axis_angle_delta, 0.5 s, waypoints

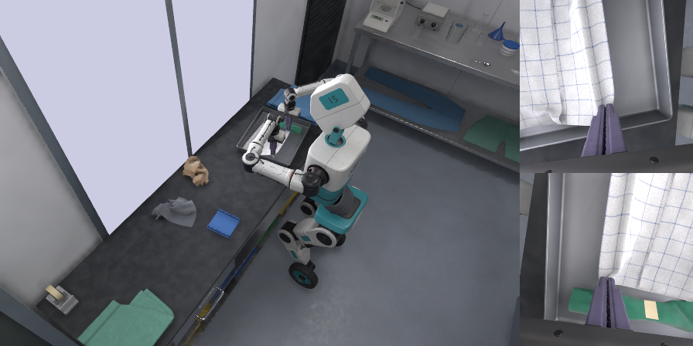R 449 -243 60, -8 -1 -100, 98 18 -8, 2. L 408 -17 60, -7 -2 -100, -98 -18 7, 2. Base. Camera -290 1231 1639, 33 -53 -78, -81 -58 6

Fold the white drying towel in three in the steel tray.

right position: -3.1 -0.5 -2.7; rotation: 0.15 -0.94 0.31 3.5; gripper: 0.0
left position: -3.5 -0.5 -2.7; rotation: 0.16 -0.97 0.19 3.6; gripper: 0.0
base: 0.0 0.0 0.0
